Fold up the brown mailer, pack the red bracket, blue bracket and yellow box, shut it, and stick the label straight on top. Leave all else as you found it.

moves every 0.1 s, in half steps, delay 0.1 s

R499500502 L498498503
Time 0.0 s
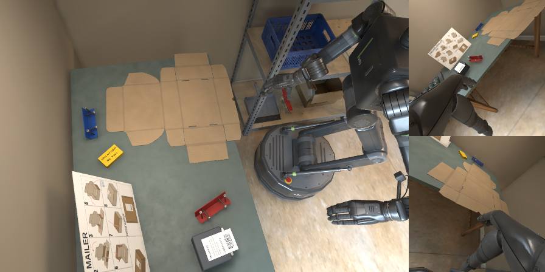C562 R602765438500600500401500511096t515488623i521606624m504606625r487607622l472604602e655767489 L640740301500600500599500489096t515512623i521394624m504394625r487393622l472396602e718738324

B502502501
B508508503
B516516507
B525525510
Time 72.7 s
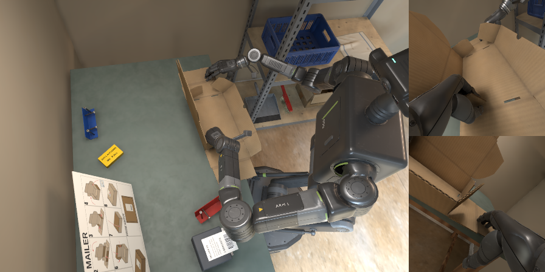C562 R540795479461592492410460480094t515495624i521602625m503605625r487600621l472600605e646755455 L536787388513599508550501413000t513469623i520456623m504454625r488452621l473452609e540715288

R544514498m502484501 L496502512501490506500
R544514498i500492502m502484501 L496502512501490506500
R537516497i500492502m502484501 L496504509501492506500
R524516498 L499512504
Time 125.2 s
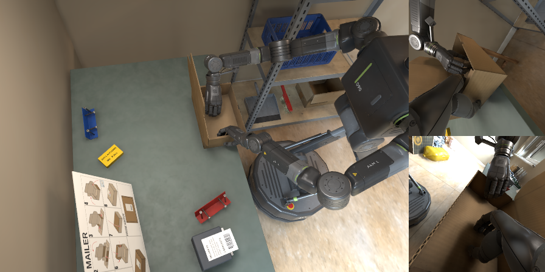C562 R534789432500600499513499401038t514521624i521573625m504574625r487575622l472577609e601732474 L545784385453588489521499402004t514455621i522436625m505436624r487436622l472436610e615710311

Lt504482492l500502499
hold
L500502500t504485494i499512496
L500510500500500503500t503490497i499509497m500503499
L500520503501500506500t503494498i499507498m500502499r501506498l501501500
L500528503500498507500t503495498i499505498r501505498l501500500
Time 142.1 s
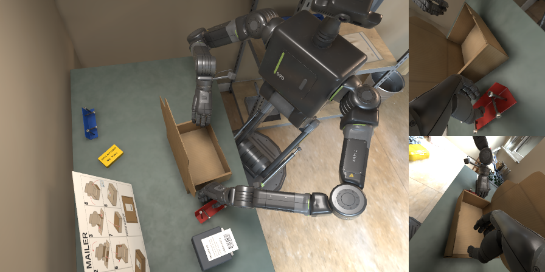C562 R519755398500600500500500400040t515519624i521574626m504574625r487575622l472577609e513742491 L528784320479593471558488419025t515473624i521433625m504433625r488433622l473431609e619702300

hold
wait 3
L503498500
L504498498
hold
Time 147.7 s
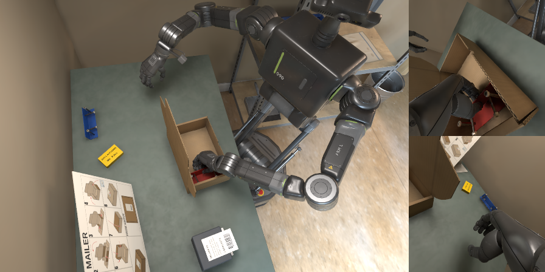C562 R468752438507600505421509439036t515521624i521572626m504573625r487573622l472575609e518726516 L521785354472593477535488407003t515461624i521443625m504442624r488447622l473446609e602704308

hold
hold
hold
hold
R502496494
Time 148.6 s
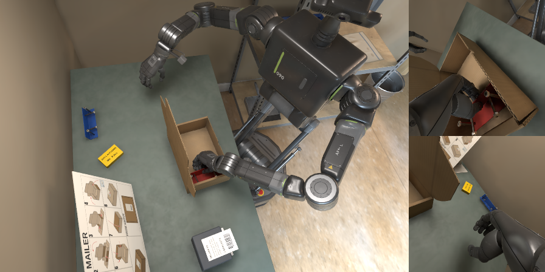C562 R467752437507600505421509439036t515521624i521572626m504573625r487573622l472575609e518726516 L521785354473593477535487407003t515461624i521443625m504442624r488447622l473446609e602704308

Lt500490497i500507498m500501500r500501500
Lt500499500i500501500m500501500r500501500
L501496498t500501500i500499500m500499500r500499500l500499500
L501494498t500501500i500499500m500498500r500498500l500498500
Lt500502499i500498499m500498499r500497500l500497500
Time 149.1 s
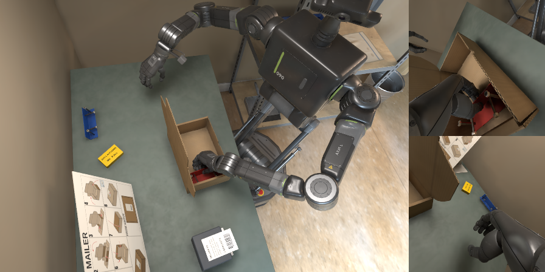C562 R467752437507600505421509439036t515521624i521572626m504573625r487573622l472575609e518726516 L521785354473593477535487407007t515463624i521442626m504441625r488446622l473445609e602704308

L503494500i500498500m500497500r500497500l500497500
Lt500506500i500495499m500496500r500492500l500494500
L503488500i499495500m500497501r500492500l500493500
L503452500i500497500m500499501l500493500
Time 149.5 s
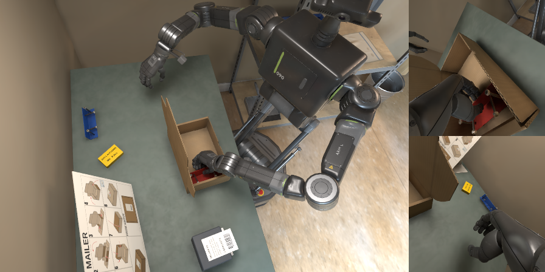C562 R467752437507600505421509439036t515521624i521572626m504573625r487573622l472575609e518726516 L521784354472593477535487407015t515467624i521438625m504437625r488440622l473440609e602704307

L501410498i500500501e509448484
L502384497i500501500e513434482
L509386492e520438483
L527402473e542446476
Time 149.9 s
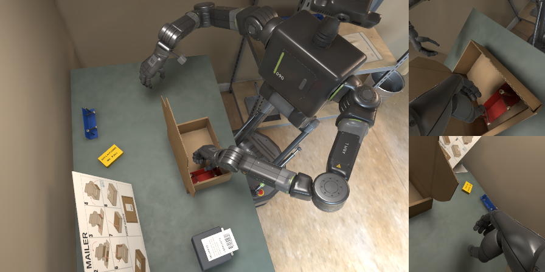C562 R467752437507600505421509439036t515521624i521572626m504573625r487573622l472575609e518726516 L521767353472593477535487407018t515469624i521437626m504437626r488436622l473434609e604696305

L548420448t500501500e567458470
R504498498 L566442427e589472466
L568458424502500501500e593484471
L548478448
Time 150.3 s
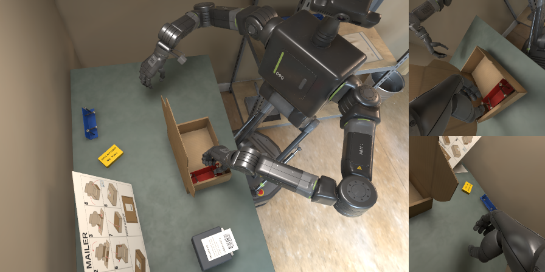C562 R467752437507600505421509439036t515521624i521572626m504573625r487573622l472575609e518726516 L530753343472593477535487407018t515470624i521437625m504437626r488436622l473434609e616687300

L521490478
hold
hold
hold
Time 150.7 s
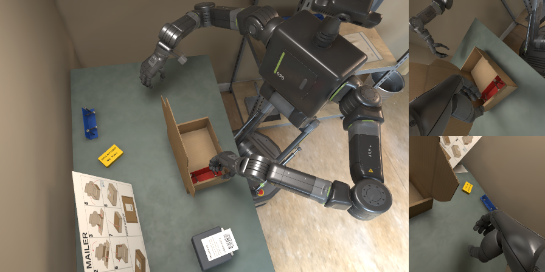C562 R468752437507600505421509439036t515521624i521572626m504573625r487573622l472575609e518726516 L534751339472593477535488407019t515470624i521437625m504437626r488436622l473434609e624687298

hold
hold
L502500497
L502500497
hold
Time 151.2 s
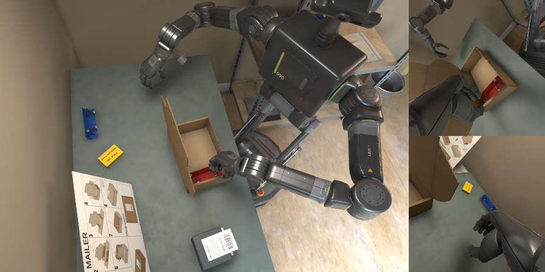C562 R467752437507600505421509439036t515521624i521572626m504573625r487573622l472575609e518726516 L534751339472593477535488407019t515470624i521437625m504437626r488436622l473434609e624687298

hold
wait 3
Re497506500 Le500504500
Re493508500 Le501508498
R501496498e490512500 L503496500e501512498
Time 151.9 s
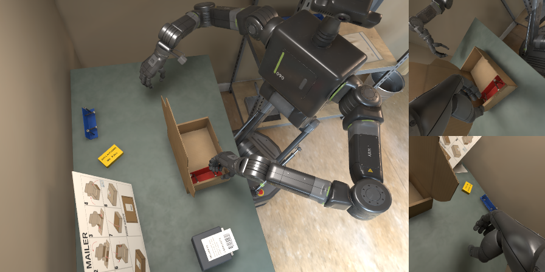C562 R467752437507600505421509439036t515521624i521572626m504573625r487573622l472575609e518726516 L534751338472593477535488407019t515470624i521437625m504437626r488436622l473434609e624687298

Re490512500 Le502512497
Re488516499 Le501514496
R503496500e487518501 Le501518496
Re486520499 Le501522496
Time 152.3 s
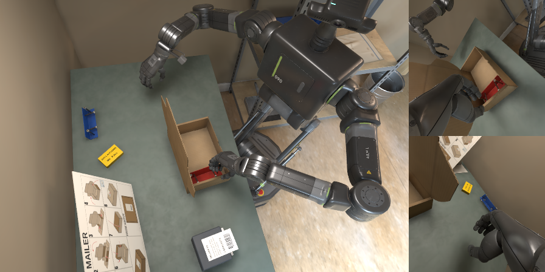C562 R467752437507600505421509439036t515521624i521572626m504573625r487573622l472575609e516729515 L534751338472593477535488407019t515470624i521437625m504437626r488436622l473434609e624689297

Re484520498 Le501522496
Re482520497 L501496498e499524494
Re481522499 Le499524494
Re480522497 Le499528494
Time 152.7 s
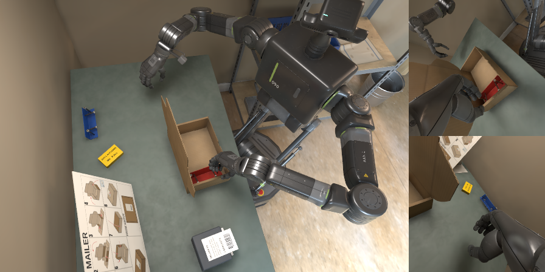C562 R467752437507600505421509439036t515521624i521572626m504573625r487573622l472575609e513733515 L534751338472593477535488407019t515470624i521437625m504437626r488436622l473434609e624694296

Re480522497 Le498528493
R503496500e481522496 Le498530493
Re481520496 Le498528493
Re481520496 Le496528492
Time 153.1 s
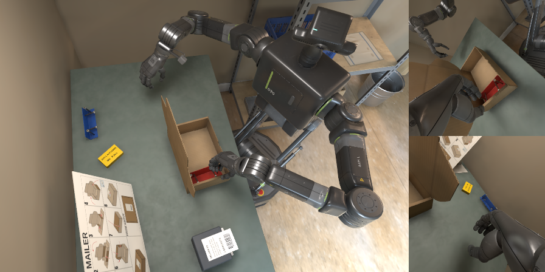C562 R467752437507600505421509439036t515521624i521572626m504573625r487573622l472575609e509737514 L534751338472593477535488407019t515470624i521437625m504437626r488436622l473434609e624699295

Re481520496 Le493530492
Re481518496 Le493530492
Re481516496 Le493530492
Re481518496 Le493530492
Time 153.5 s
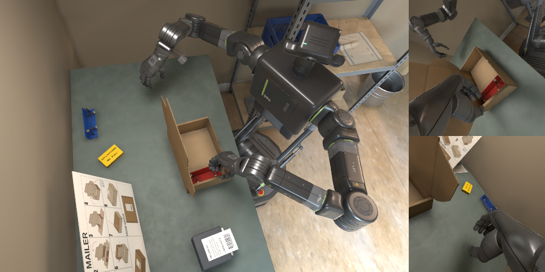C562 R467752437507600505421509439036t515521624i521572626m504573625r487573622l472575609e506741513 L534751338472593477535488407019t515470624i521437625m504437626r488436622l473434609e624705294

Re481516496 Le492530491
R503498500e482516494 Le492532491
Re484514495 Le489532492
Re486512495 L501498498e490526493
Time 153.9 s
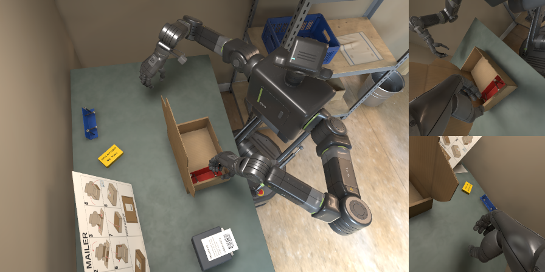C562 R467752437507600505421509439036t515521624i521572626m504573625r487573622l472575609e502744512 L534751338472593477535488407019t515470624i521437625m504437626r488436622l473434609e622711292

R503500500e488510496 L503500500e492522494
Re492508497 L503500500e493516492
Le495514496
Re497504498 Le494508498
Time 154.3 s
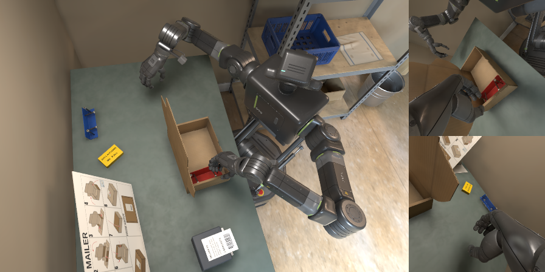C562 R467752437507600505421509439036t515521624i521572626m504573625r487573622l472575609e499747512 L534751338472593477535488407019t515470624i521437625m504437626r488436622l473434609e621716291

R503500500
hold
hold
hold
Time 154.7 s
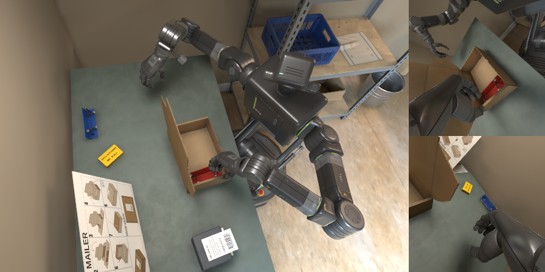C562 R468752437507600505421509439036t515521624i521572626m504573625r487573622l472575609e499747511 L534751338472593477535488407019t515470624i521437625m504437626r488436622l473434609e620717290

R463504483499506502500
R423508466499512502500
R398512457499516504500e507346500
R399510455499516504500e501348476
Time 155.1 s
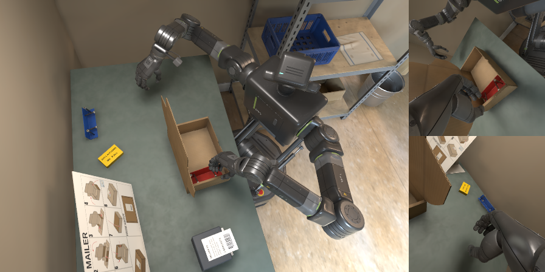C562 R461753434507600505419508442036t515521624i521572626m504573625r487573622l472575609e499738513 L534751338472593477535488407019t515470624i521437625m504437626r488436622l473434609e620717290

R398512453496516505500e489368450
R395508453496516505500e477394433
R396510456496516505500
R397510454496516505500
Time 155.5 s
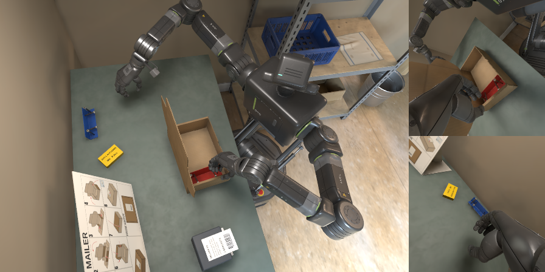C562 R441755426506600504413507451036t515521624i521572626m504573625r487573622l472575609e498711505 L534751338472593477535488407019t515470624i521437625m504437626r488436622l473434609e620717290

R398512453496516505500
R398512453498516506500
R399510455498516506500
R397510454498516506500
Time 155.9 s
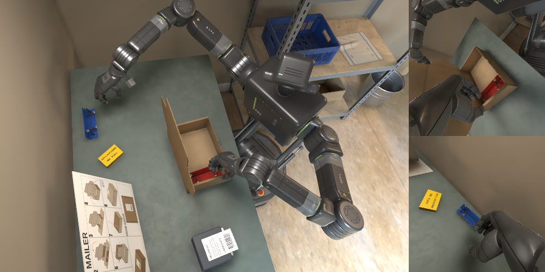C562 R421758417504600502409505460036t515521624i521572626m504573625r487573622l472575609e491702487 L534751338472593477535488407019t515470624i521437625m504437626r488436622l473434609e620717290

R397514454496514505500
R402522455496514505500
R413544463496512505500
R428560472
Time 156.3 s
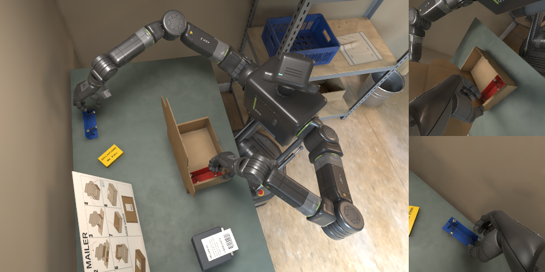C562 R401761408502600501405502469036t515521624i521572626m504573625r487573622l472575609e483704467 L534751338472593477535488407019t515470624i521437625m504437626r488436622l473434609e620717290

R457548484
R483520493
hold
hold
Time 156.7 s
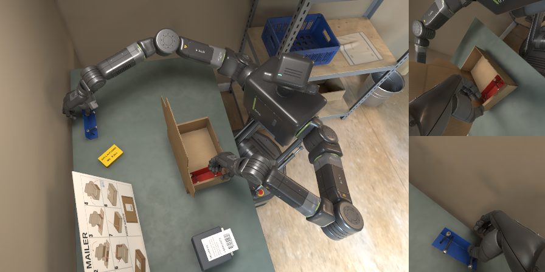C562 R391770404501600500404501472036t515521624i521572626m504573625r487573622l472575609e478712456 L534751338472593477535488407019t515470624i521437625m504437626r488436622l473434609e620717290

hold
R498518499501502498500t500504500i500494500m500496500r500495500l500496500
R497536498504502495500
R497548498503502492500t500504500i500496500m500496500r500495500l500495500
